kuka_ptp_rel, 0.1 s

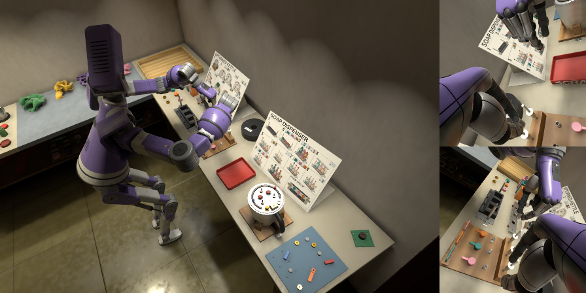R joints 124 65 -89 96 123 -74 -51, 483 -232 261, 0 0 -100, 17 98 0, 10, tips 15 29 124, 15 65 126, 7 43 74, -10 40 66. L joints 90 13 -49 102 54 -92 18, 502 -70 243, 0 -1 -100, -64 77 -1, 0, tips 15 -36 124, 16 -58 125, 6 -44 64, -10 -42 57. Torso joints 434. Base. Camera 105 -1119 1151, 25 63 -74, 87 -47 -11

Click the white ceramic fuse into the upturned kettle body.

R: PTP_REL {A1 0.05, A2 -0.09, A3 -0.01, A4 0.08, A5 -0.07, A6 0.04, A7 0.17}
R: GRIP(10.7)
L: PTP_REL {A1 -0.06, A2 0.14, A3 0.09, A4 0.11, A5 0.08, A6 0.01, A7 -0.04}
L: GRIP(0.6)
SET_base({forward 0.0, left -6.9, turn_left 0.00})
